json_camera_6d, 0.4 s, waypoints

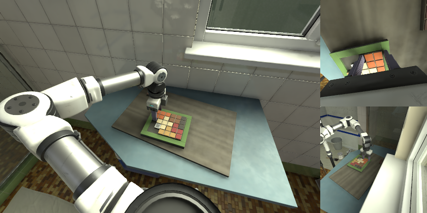R -14 31 672, 1 69 73, 33 -69 65, 57. Base. Camera 555, 0 -68 -73
{"arm": {"position": [-0.014, 0.031, 0.672], "rotation": [-0.944, -0.235, 0.230, 0.329, -0.686, 0.649], "gripper": 0.057}, "base": [0.000, 0.000, 0.000]}

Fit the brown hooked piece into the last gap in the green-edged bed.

{"arm": {"position": [-0.014, 0.012, 0.659], "rotation": [-0.944, -0.238, 0.227, 0.329, -0.686, 0.649], "gripper": 0.057}, "base": [0.000, 0.000, 0.000]}
